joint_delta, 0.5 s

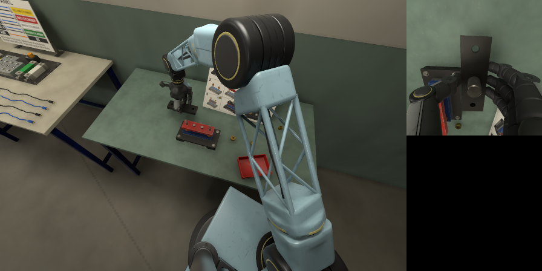R joints -53 47 10 82 -9 53 50, 459 668 108, -1 -1 -100, 97 25 -1, 46, tips 0 -36 175, 30 33 178, 0 33 178, -30 34 178. Torso joints 486. Camera -2 241 821, 43 27 -86, 53 -85 0

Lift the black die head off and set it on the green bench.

R487590491426494476502485t500530489i500483495m500482495r500483496
